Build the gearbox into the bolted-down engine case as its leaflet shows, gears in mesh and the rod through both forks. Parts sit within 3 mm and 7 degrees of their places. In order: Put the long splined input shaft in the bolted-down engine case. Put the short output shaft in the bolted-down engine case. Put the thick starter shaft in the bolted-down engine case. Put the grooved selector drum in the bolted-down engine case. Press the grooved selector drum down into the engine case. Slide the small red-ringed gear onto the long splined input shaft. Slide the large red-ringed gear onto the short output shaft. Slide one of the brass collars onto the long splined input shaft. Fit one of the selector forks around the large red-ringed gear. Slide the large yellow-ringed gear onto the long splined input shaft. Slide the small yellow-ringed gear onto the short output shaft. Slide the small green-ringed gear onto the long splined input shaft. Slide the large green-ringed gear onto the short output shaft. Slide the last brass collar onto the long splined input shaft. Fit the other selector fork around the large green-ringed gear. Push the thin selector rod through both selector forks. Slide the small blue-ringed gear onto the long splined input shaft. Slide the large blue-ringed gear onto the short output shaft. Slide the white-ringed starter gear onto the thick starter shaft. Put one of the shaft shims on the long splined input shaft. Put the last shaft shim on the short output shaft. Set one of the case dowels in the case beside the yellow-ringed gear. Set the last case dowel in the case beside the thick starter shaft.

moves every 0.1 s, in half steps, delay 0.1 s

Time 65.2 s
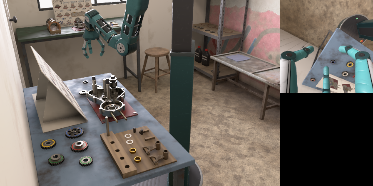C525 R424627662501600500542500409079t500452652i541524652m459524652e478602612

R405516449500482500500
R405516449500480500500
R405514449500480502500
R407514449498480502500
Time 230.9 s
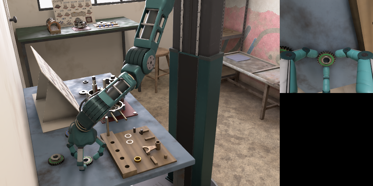C525 R447661452499600500585500448052t500466639i530517639m470517639e497583495

R498506500m504498498
R500506500t500497502i499500500m499500500
R500506500t500500501i496498498m504498498
R500506500t500504499i491495496m509495496
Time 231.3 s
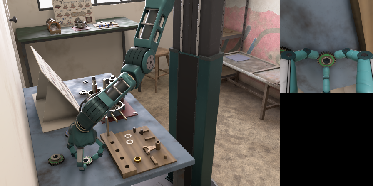C525 R446661452499600500585500448047t500469637i528516637m472516637e496582495

R500502500t500508497i488493494m513492494
R502488500
R500468502t500508497m511494495
R497440517500498500500
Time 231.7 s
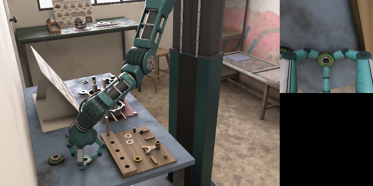C525 R446660452499600500585500448043t500469637i525514636m474515636e497583495

R495420538
R494420562500498500500
R491430583500496498500
R490446598502496498500
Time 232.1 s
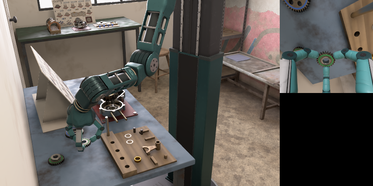C525 R445645461499600499586500449043t500469637i525514636m474515636e500588504

R489458604502496500500
R490466606502494500500
R492470609
R496472609502496500500
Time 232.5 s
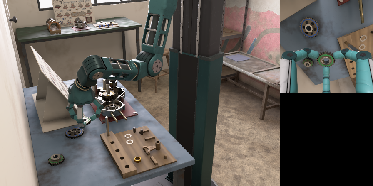C525 R443636483500600499588500452043t500469637i525514636m474515636e505593517

R501472610
R504472609i491494496m510493495
R510474608
R516474607
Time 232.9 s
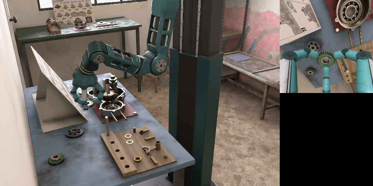C525 R443630505500600499588500453043t500469637i525514636m474515636e511596528

R522472606502502500500
R526472605502504500500t500508496i491494495m510493494
R530472604502504500500i491494495m510493494
R534474603502504500500i491494495m510493494
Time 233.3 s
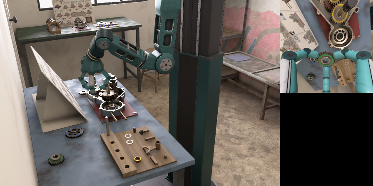C525 R448625527500600500588500452043t500469637i525514636m474515636e519598534

R534474602502506500500i492494496m510493495
R530478592i492494496m510493495
R525484579500504500500i492493496m510493495
R519496557i492493496m510492495
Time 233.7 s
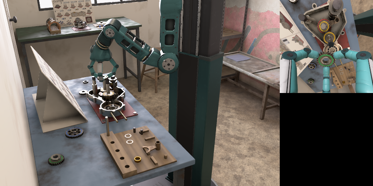C525 R455620547500600500586500449043t500469637i525514636m474515636e525598536

R513506538502502500500i492493496m510492495
R507510517i492493495m509492494
R501508506i492493495m509492494
Ri492493495m509492494
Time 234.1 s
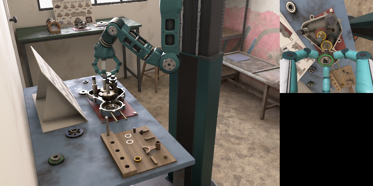C525 R457621554500600500586500448043t500470637i525514636m474515636e527598535

R500502500i492493496m509492495
Ri492493496m509492495
Ri492493496m509492495
Ri492493496m509492495
Ri492493496m509492495
Ri492493496m509492495
R502504500498500502500i492493496m509492495
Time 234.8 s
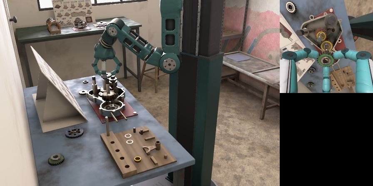C525 R457621554500600500586500448043t500469637i525515636m474515636e528598535

R504510499494500503500i492493496m509492495
R504514499i492493496m509492495
R502520500i492493496m509492495
R500532500i492493496m509492495
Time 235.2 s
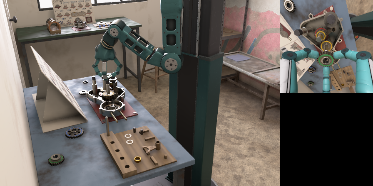C525 R457623554499600498586500448043t500469637i525515636m474515636e530598535

R500546500i492492496m509491495
R500556500i492492496m509491495
R500560500i492492496m509491495
R502552500i492492495m509491495
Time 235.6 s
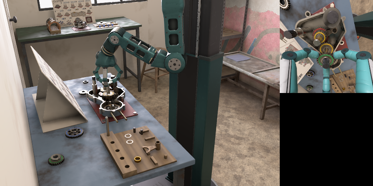C525 R457632554499600498586500448043t500470637i525515636m474515636e533597534

R500540500i492492495m509491495
R500528500i492492495m509491495
R500522500i492492495m509491495
R500512500i492492496m509491495
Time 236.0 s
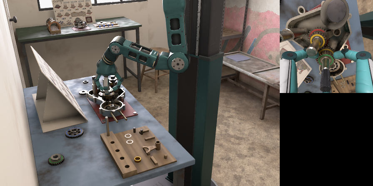C525 R457641554499600498586500448043t500470637i525514636m474515637e536597533

Ri492492496m509491495
Ri493492496m509491495
Rt500509496i493492496m509491495
Rt500507497i494494497m507493496
Rt500502499i498498499m502498499
R498498500t500499500i501500500m499500500
Rt500499500
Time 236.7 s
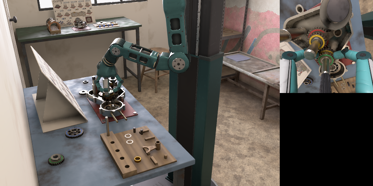C525 R457643554499600498586500448044t500469637i525515637m474515637e537597533

R498494500t500498500i501501500m499501500
R498482500t500498501i502501500m498501501
R499468496t500497502i503502502m497502503
R501464482500494500500i503502503m498501503
